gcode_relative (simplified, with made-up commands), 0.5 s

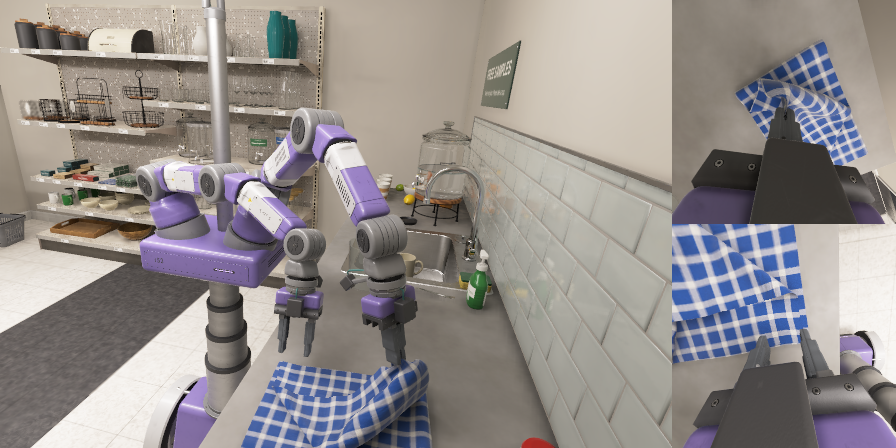R 369 377 64, 31 2 -95, 6 -100 0, 45. L 424 588 138, 13 23 -97, 81 -59 -3, 3. Camera 990 581 584, -92 -19 -34, -22 97 5

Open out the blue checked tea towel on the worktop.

T1 G91 G1 X0.5 Y0.9 Z-31.8
T2 G91 G1 X0.2 Y-0.2 Z0.0 A0.0 B0.0 C0.0 S2.8
